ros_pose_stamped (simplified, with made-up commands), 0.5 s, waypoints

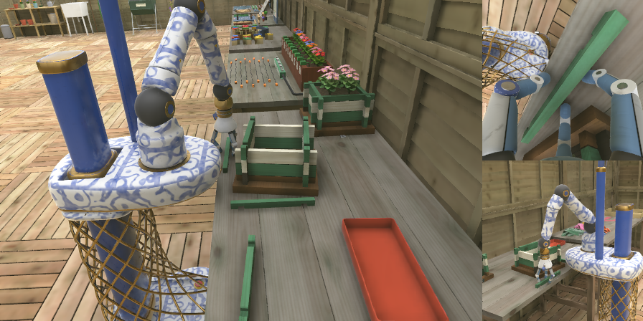R 234 321 15, 0 -1 -100, 100 -1 0, 58, tips 0 -29 147, 32 20 147, -35 26 147. Base. Camera 321 -915 661, -2 87 -49, 100 0 -5
pose: {position: {x: 0.2335, y: 0.3206, z: 0.0151}, orientation: {x: 0.710, y: 0.704, z: -0.002, w: 0.003}}
gripper: {position: 0.0575}
thumb: {thumb_x: 0.0000, thumb_y: -0.0287, thumb_z: 0.1471}
index: {index_x: 0.0321, index_y: 0.0196, index_z: 0.1467}
middle: {middle_x: -0.0354, middle_y: 0.0261, middle_z: 0.1470}
base: {forward: 0.0000, left: 0.0000, turn_left: 0.000}

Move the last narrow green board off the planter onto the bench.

pose: {position: {x: 0.2349, y: 0.3204, z: 0.0369}, orientation: {x: 0.709, y: 0.705, z: -0.004, w: 0.002}}
gripper: {position: 0.0659}
thumb: {thumb_x: 0.0000, thumb_y: -0.0300, thumb_z: 0.1475}
index: {index_x: 0.0382, index_y: 0.0229, index_z: 0.1481}
middle: {middle_x: -0.0379, middle_y: 0.0265, middle_z: 0.1469}
